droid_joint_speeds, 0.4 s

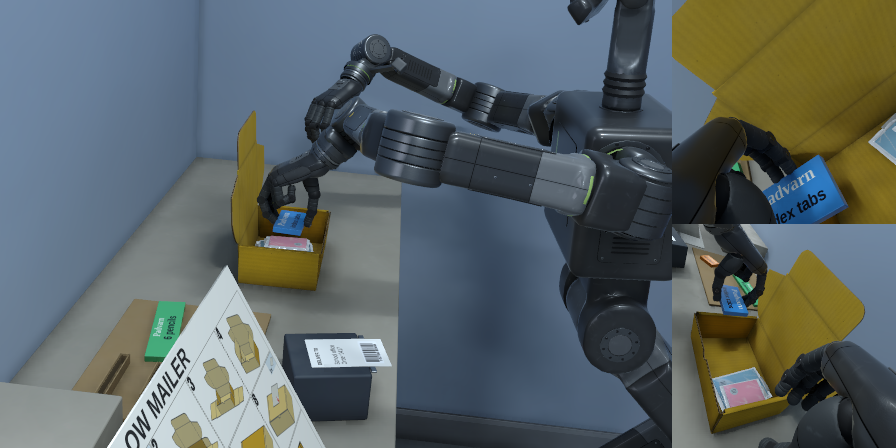R joints 65 67 -42 92 109 -74 -26, 491 -318 1023, -1 24 -97, 66 73 17, 39, tips 15 20 125, 21 74 125, 4 74 125, -12 75 121, -28 77 109. L joints 104 11 -102 89 60 -73 85, 551 -43 955, 4 0 -100, -100 3 -4, 44, tips 15 -10 124, 24 -69 125, 7 -69 125, -10 -42 56, -22 -42 51. Torso joints 263. Base. Camera 404 1346 1502, 4 -93 -37, -99 -7 8

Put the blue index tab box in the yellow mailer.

[0.01, -0.01, 0.00, 0.01, -0.01, 0.00, 0.01, 0.59, 0.000, 0.000, 0.000, 0.000, 0.000, 0.000, 0.000, 0.000, 0.000, 0.000, 0.000, 0.000, 0.000, 0.000, 0.000, -0.26, -0.38, -0.11, -0.40, -0.20, 0.07, 0.16, 0.69, 0.000, 0.000, 0.000, 0.000, 0.000, 0.000, 0.000, 0.000, 0.000, 0.000, 0.000, 0.000, 0.000, 0.000, 0.000, 0.000, 0.000, 0.000, 0.000]
